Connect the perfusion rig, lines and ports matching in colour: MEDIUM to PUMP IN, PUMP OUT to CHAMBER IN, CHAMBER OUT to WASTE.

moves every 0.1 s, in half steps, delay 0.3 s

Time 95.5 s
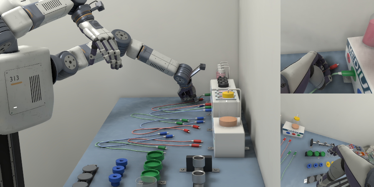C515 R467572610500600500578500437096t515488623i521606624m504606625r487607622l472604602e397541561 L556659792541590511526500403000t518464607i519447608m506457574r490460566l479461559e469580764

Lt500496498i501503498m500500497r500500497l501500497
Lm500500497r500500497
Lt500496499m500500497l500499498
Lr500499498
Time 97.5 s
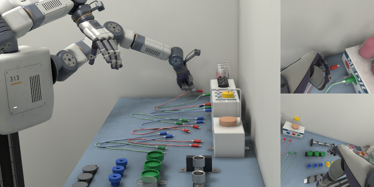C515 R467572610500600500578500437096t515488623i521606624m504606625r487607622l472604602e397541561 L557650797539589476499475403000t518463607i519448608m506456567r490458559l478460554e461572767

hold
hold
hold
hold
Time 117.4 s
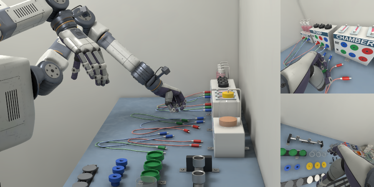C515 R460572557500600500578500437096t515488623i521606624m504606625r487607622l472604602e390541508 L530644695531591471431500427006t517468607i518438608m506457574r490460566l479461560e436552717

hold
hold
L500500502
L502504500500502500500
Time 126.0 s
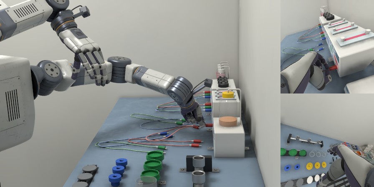C515 R460572557500600500578500437096t515488623i521606624m504606625r487607622l472604602e390541508 L551651671540592495497496400000t517463607i520448608m506455564r490458557l479459552e471597704

Lt500500499i499498499m500501504r500500502l500500503
Lt500504500i499492500m500500506r500503504l500501503
L502500500t500505500i499491500m500500503r500502506
Lt500505500m500500502l500500502
Lt500502500m500500502r500499503l500500502
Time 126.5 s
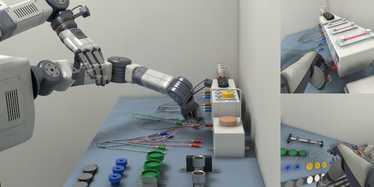C515 R460572557500600500578500437096t515488623i521606624m504606625r487607622l472604602e390541508 L551651671539592495497496400000t517463606i519447607m506456568r490458560l479460555e471598704

Lm500500503
Ll500500502
L494490499
L486470502l500500501
L475460509500506498500
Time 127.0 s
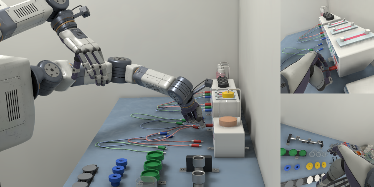C515 R460572557500600500578500437096t515488623i521606624m504606625r487607622l472604602e390541508 L552651671540592495497496400006t517468606i518438608m506456573r490460565l479460558e471598704

L461464519500516498500
L460478531500526498500
L473490541500532500500
L487500543500536500500
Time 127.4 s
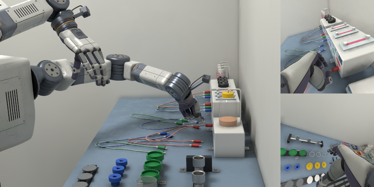C515 R460573557500600500578500437096t515488623i521606624m504606625r487607622l472604602e390541508 L549646672540592495496496400006t517468606i518438608m506456574r490460566l478460559e469594706

L493502541500536498500
L493502539502536498500
L493500539502536498500
L493500539500536498500
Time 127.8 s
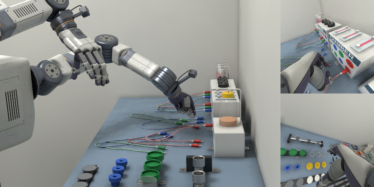C515 R460572557500600500578500437096t515488623i521606624m504606625r487607622l472604602e390541508 L543643679539591487474497404006t517468606i518438608m506456574r490460566l478460559e458575714

L495500540500536498500
L495506542500534498500
L494516552500534498500
L492526549500530498500
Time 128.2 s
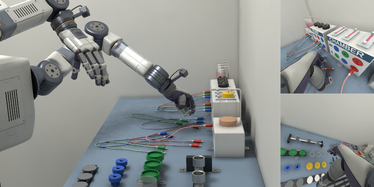C515 R460572557500600500578500437096t515488623i521606624m504606625r487607622l472604602e390541508 L541643687535591478449499414006t517468606i518438608m506456574r490460566l478460559e448563716

L493536541500518498500
L495532524500508500500
L499518510
hold
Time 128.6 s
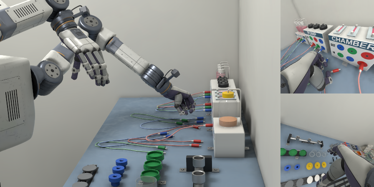C515 R460572557500600500578500437096t515488623i521606624m504606625r487607622l472604602e390541508 L539647697530591470430500428006t517468606i518438608m506456574r490460566l478460559e442558717

hold
hold
L507512489
L517526478500498498500
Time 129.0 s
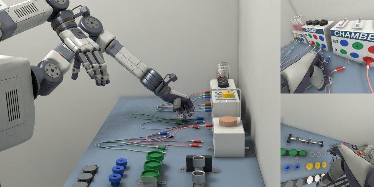C515 R460573557500600500578500437096t515488623i521606624m504606625r487607622l472604602e390541508 L539651700529591469428500431006t517468606i518438608m506456574r490460566l478460559e442560718

L519534478
L514532484500498500500
L507528489
L503522494
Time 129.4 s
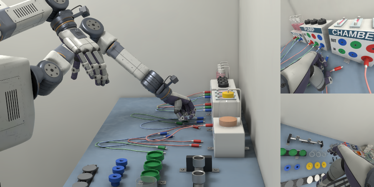C515 R460572557500600500578500437096t515488623i521606624m504606625r487607622l472604602e390541508 L540653698530590469428500431006t517468606i518438608m506456574r490460566l478460559e444563718

L502512498
L502504500
hold
Lt500495500i500505500
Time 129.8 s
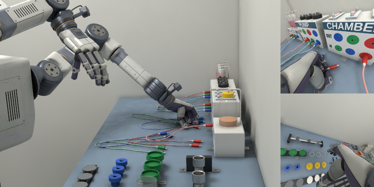C515 R460572557500600500578500437096t515488623i521606624m504606625r487607622l472604602e390541508 L542659695530591470429500430006t517468606i518438608m506456574r490460566l478460559e448568718

hold
Li500505500
Li501505500
Li501505500
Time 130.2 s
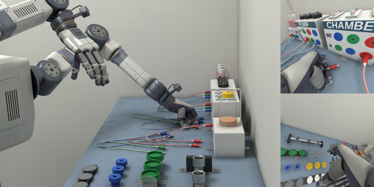C515 R460572557500600500578500437096t515488623i521606624m504606625r487607622l472604602e390541508 L542660696530590470429500430003t518466606i518440608m506456574r490460566l478460559e448568718

Li501505500
Lt500502500i500501500
Lt500498499i500503498m500500499
Lt500495498i501506497m500500497r500500497l501500498
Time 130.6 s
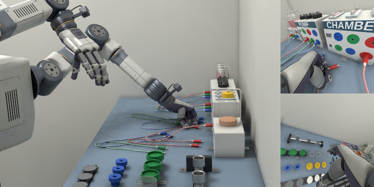C515 R460572557500600500578500437096t515488623i521606624m504606625r487607622l472604602e390541508 L542660696530590470429500430000t518463606i519446608m506456574r490460566l478460559e448568718

Lt500494497i501506497
Lt500497499i501503499m500500497l501500497
Li500503498m500500497r499500497
Lm500500497l500500498
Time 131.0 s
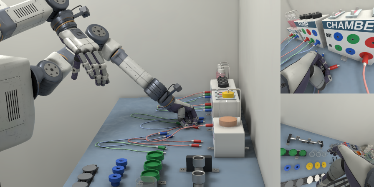C515 R460572557500600500578500437096t515488623i521606624m504606625r487607622l472604602e390541508 L542660696530590470429500430000t518463606i519447607m507456572r491459564l479460558e448568718

Lm500500497r500499497l500500498
Lr500499498l500499498
L500496500
L496472501
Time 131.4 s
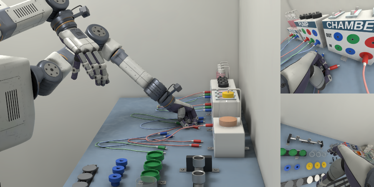C515 R460572557500600500578500437096t515488623i521606624m504606625r487607622l472604602e390541508 L542660696530590470429500430000t518463606i519447607m507456568r490460561l479460555e448568718

L492442503t500496498
L487414504t500497499m500500499
L485398504t500498499i501503499
L485390504
L485392508500498500500
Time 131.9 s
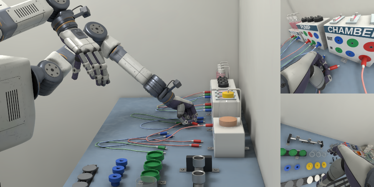C515 R460573557500600500578500437096t515488623i521606624m504606625r487607622l472604602e390541508 L542654696530590470429500430000t518463606i519447608m507456567r490459559l479459554e445564718

L490398519500488502500t500497499
L495406538500476504500
L504432563500470504500m500500501
L514464584500468504500
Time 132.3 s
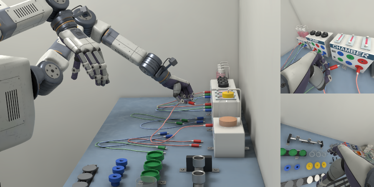C515 R460572557500600500578500437096t515488623i521606624m504606625r487607622l472604602e390541508 L538632697530591470429500429000t518463606i520448608m507456566r490459559l479459554e436550715

L519492589500464504500
L520506583500462504500
L518522569500460504500t500496498i500503498
L513534558500460504500m500500499
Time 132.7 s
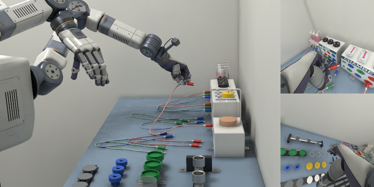C515 R460572557500600500578500437096t515488623i521606624m504606625r487607622l472604602e390541508 L539617709533591476445499417000t518463606i520448608m507456567r490459559l479459554e433542712

L508552549501460504500
L509564541501462504500t500497499
L518570532500468502500
L527564524500474502500m500500501
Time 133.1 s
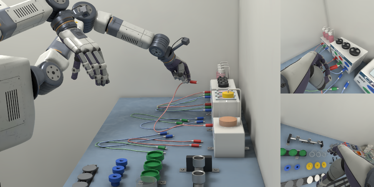C515 R460572557500600500578500437096t515488623i521606624m504606625r487607622l472604602e390541508 L542621725536592485470496405000t518463606i519448608m507456567r490459559l479459554e440546711

L535548510500484502500
L536528498
L525512497502498500500
hold
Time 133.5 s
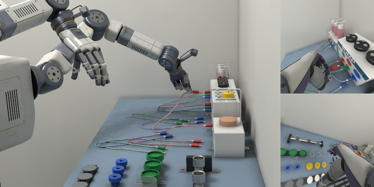C515 R460572557500600500578500437096t515488623i521606624m504606625r487607622l472604602e390541508 L546635733536593494494496400000t518463607i519448608m507456566r490459559l479459554e451555711

hold
hold
hold
hold
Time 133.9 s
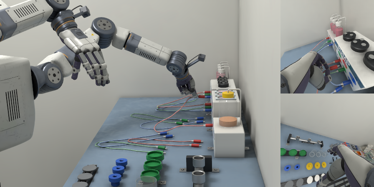C515 R460572557500600500578500437096t515488623i521606624m504606625r487607622l472604602e390541508 L551639733536593496497496400000t518463607i519448608m507456567r490459559l479459554e456561711

hold
L511496495
L521494495
L521496496
L516500498
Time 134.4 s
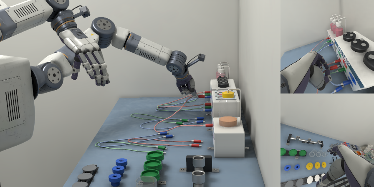C515 R460572557500600500578500437096t515488623i521606624m504606625r487607622l472604602e390541508 L551638733536593496497496400000t518463607i519448608m507456567r490459559l479459554e456561710

L519500496
L521500496e515514494
L514500498
Lt501496498m500500499
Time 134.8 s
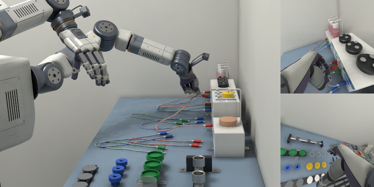C515 R460573557500600500578500437096t515488623i521606624m504606625r487607622l472604602e390541508 L555638732536593496497496400000t518463607i519448608m507456567r490459559l479459554e458564710

Lt502495498i501504498r500499499l500500499
Li501505498m500499498r500499498
Lt502494497i501506497m500499498l500499498
L508502497t502493497m500499497r500499498
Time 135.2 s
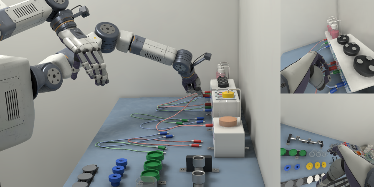C515 R460572557500600500578500437096t515488623i521606624m504606625r487607622l472604602e390541508 L557637732536593496498497400000t516463607i519447608m507456567r490459559l479459554e460566710

L511502495t502493496l500499498
L513502496r500499498
L515502496
hold
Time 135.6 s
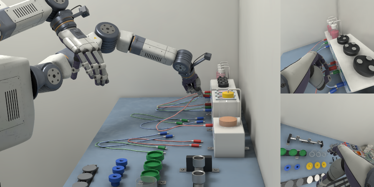C515 R460572557500600500578500437096t515488623i521606624m504606625r487607622l472604602e390541508 L557637732536593496498497400000t516463607i519448608m507455564r490458557l478458552e460566709

hold
hold
L515506492
L519506490
L521508491
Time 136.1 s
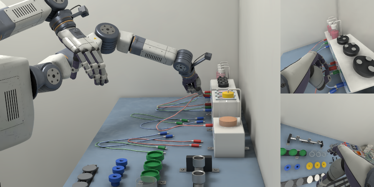C515 R459572557500600500578500437096t515488623i521606624m504606625r487607622l472604602e390541508 L557637732536593496498497400000t516463606i519447608m507455563r490457556l478458551e461567709

L525506491
L527504491
L529506490
hold
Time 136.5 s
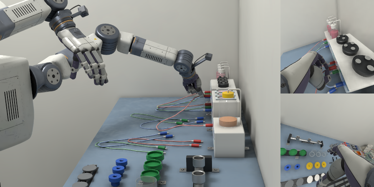C515 R459572557500600500578500437096t515488623i521606624m504606625r487607622l472604602e390541508 L558638732536593496498497400000t516462606i519447607m507455563r490457556l478458551e461568709

hold
L515502494
L508500497
L502500500
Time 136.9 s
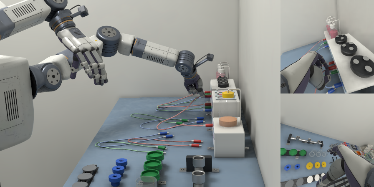C515 R459572557500600500578500437096t515488623i521606624m504606625r487607622l472604602e390541508 L559638732535593496498497400000t516462606i519446607m507455563r490457556l478458551e462570709

L498500502
hold
L498500500
Lt501496498i501505498
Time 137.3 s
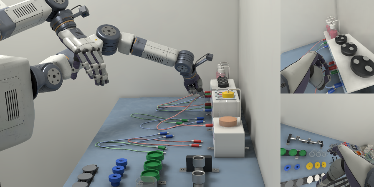C515 R460572557500600500578500437096t515488623i521606624m504606625r487607622l472604602e390541508 L559638732536593496497497400000t517462606i519447608m507455563r490457556l478458551e461568709

Lt501497499i501504499m500500501r499500501l501500501
Lt501496498i501504498l501501501
L500500500t501495497i501505497
L502500498
Lt501497498i500502498m500501502r500500502l500500501
Lt500502499i499495499m500501506r500501504l501501504
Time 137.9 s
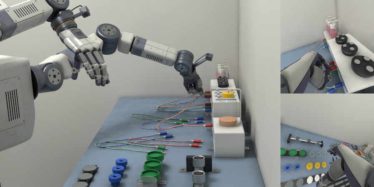C515 R460572557500600500578500437096t515488623i521606624m504606625r487607622l472604602e390541508 L559638732536593496497496400000t517463607i519448608m507455564r490457557l478459552e461567709

Lt501505500i499491500r501504506l501502507
Li499491500r500502507
Lt500505501m499500502
Lt500502500m499500505r500500502l500500502
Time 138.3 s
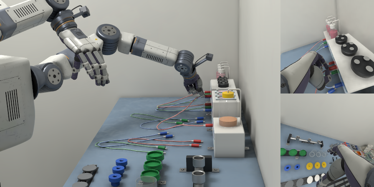C515 R460572557500600500578500437096t515488623i521606624m504606625r487607622l472604602e390541508 L559638732536593496497496400000t517463606i519445607m507456568r490458560l479460554e461568709

Lr500500501
L498496500m500500502r500500501
L490480501m500500501
L480462500
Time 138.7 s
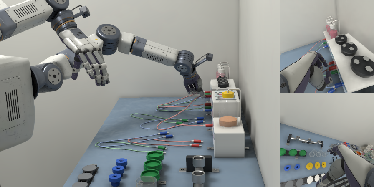C515 R460572557500600500578500437096t515488623i521606624m504606625r487607622l472604602e390541508 L559638732536593496497496400006t518468606i518438607m506456572r490460565l479461559e461568709

L460460483500498498500
L440470462500496496500
L440488434503494494500
L448500413505492495500
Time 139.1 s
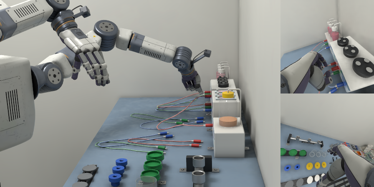C515 R460573557500600500578500437096t515488623i521606624m504606625r487607622l472604602e390541508 L556633731536593496497497400006t518468606i518438608m506456574r490460566l479461560e459564710

L457514404505492495500e500476486
L463528411503492494500e510490487
L475558442
L489586476500498500500
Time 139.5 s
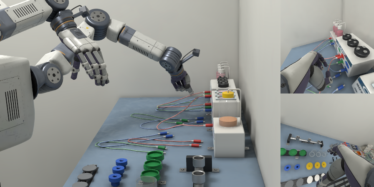C515 R460572557500600500578500437096t515488623i521606624m504606625r487607622l472604602e390541508 L544631717541591500502499400006t518468606i518438608m506457574r490460566l479461560e452553709

L499588496
L502568500
L500536500
L498512500
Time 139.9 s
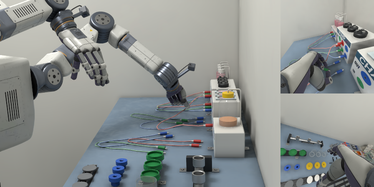C515 R460572557500600500578500437096t515488623i521606624m504606625r487607622l472604602e390541508 L540644706542591502505500400006t518468606i518438608m506457574r490460566l479461560e456556708

hold
L500500500
L504502500
L516512500500498504500
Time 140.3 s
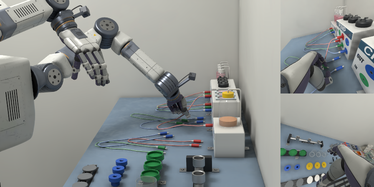C515 R460572557500600500578500437096t515488623i521606624m504606625r487607622l472604602e390541508 L540651707542591502505500400006t518468606i518438608m506457574r490460566l479461560e459561708

L526524499499496510500
L526534499499496510500
L522534501501498508500
L514528502
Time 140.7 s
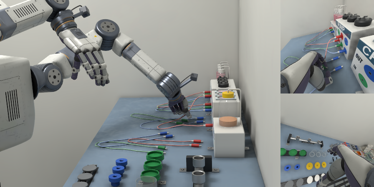C515 R460572557500600500578500437096t515488623i521606624m504606625r487607622l472604602e390541508 L542652707540591502506500400006t518468606i518438608m506457574r490460566l479461560e460563708

L508522501
L502512500
L500508498498500500500
Li500501500
